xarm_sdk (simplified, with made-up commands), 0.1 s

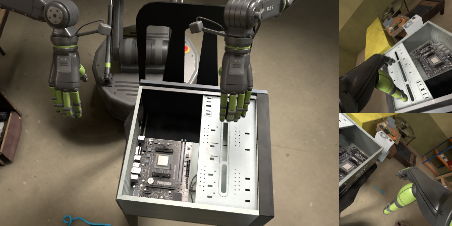R 510 -96 708, 0 0 -100, 100 0 0, 96, tips 15 -12 123, 21 106 124, 4 106 125, -13 107 122, -28 104 102. L 511 294 726, 0 0 -100, -100 0 0, 96, tips 15 12 123, 21 -106 124, 4 -106 125, -13 -107 122, -28 -104 102. Camera 968 183 1428, -50 -4 -87, -5 100 -1
right.set_servo_cartesian([509.9, -95.6, 708.2, -179.9, 0.0, 90.0])
right.set_gripper_position(850)
right.move_thumb(14.9, -12.0, 123.1)
right.move_index(21.1, 105.6, 124.3)
right.move_middle(3.9, 106.3, 125.3)
right.move_ring(-12.6, 106.7, 121.6)
right.move_little(-28.2, 104.3, 102.2)
left.set_servo_cartesian([511.2, 294.3, 726.0, 179.9, -0.1, -90.0])
left.set_gripper_position(850)
left.move_thumb(15.0, 11.9, 123.1)
left.move_index(21.1, -105.6, 124.2)
left.move_middle(4.0, -106.2, 125.3)
left.move_ring(-12.6, -106.9, 121.5)
left.move_little(-28.2, -104.4, 102.2)

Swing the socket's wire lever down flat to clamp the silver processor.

right.move_thumb(18.4, -10.0, 123.6)
right.move_index(21.1, 107.1, 123.8)
left.set_servo_cartesian([511.2, 294.2, 725.6, 179.9, -0.1, -90.0])
